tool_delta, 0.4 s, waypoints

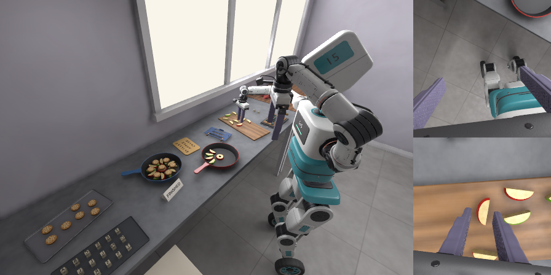R 284 781 1389, -1 100 0, -41 0 91, 37. L 281 424 684, 0 100 0, 13 0 99, 128. Base. Camera 1718, 0 57 82, 100 0 0

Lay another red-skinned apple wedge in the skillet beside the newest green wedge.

R500500547500500500500 L500500500 B500500500
